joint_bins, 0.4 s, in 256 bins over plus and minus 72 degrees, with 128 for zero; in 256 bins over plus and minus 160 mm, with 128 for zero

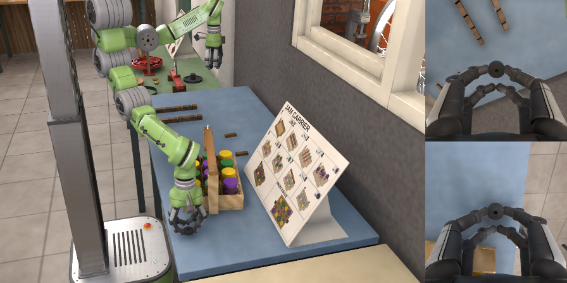R joints 69 -9 49 49 145 109 -104, 228 -588 22, 0 0 -100, -100 1 0, 22, tips 18 -19 146, 18 18 146, -18 8 142, -18 -6 142. L joints 0 -9 77 49 110 160 -11, 512 196 239, 0 -1 -100, 51 86 -1, 22, tips 19 19 146, 18 -19 146, -18 -8 143, -18 8 143. Torso joints 796. Base. Camera 72 -1545 841, 21 85 -48, 97 -24 -1

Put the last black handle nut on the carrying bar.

128 126 134 130 124 135 124 14 128 128 128 128 128 128 128 128 128 128 128 128 128 128 128 128 128 128 128 14 128 128 128 128 128 128 128 128 128 128 128 128 128 128 128 128
